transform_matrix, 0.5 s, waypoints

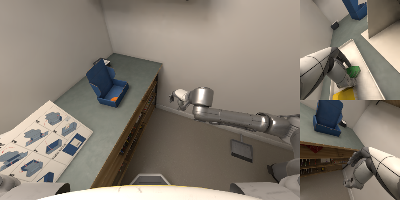R 548 -155 151, 8 4 -100, 90 43 9, 51, tips 13 17 134, 25 84 135, 7 85 135, -11 43 71. L 362 731 20, 1 -1 -100, -96 28 -1, 25, tips 14 -21 134, 17 -78 136, 7 -47 80, -11 -43 71. Base. Head 0 50. Camera 130 1 701, 64 0 -77, 0 -100 0
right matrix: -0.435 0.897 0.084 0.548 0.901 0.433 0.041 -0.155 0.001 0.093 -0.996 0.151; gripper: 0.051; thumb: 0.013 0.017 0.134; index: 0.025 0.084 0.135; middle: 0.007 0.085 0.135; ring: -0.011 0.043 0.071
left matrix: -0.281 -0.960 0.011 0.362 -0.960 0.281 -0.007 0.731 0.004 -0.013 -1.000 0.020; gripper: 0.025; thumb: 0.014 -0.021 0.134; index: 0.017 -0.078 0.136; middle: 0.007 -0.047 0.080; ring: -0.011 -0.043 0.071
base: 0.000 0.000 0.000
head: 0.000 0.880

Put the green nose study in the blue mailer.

right matrix: -0.435 0.897 0.084 0.548 0.901 0.433 0.042 -0.154 0.001 0.094 -0.996 0.151
left matrix: -0.282 -0.959 0.013 0.364 -0.959 0.282 -0.007 0.732 0.004 -0.015 -1.000 0.045; gripper: 0.008; thumb: 0.014 -0.031 0.132; index: 0.017 -0.067 0.134; middle: 0.007 -0.047 0.075; ring: -0.011 -0.043 0.067
base: 0.000 0.001 -0.001
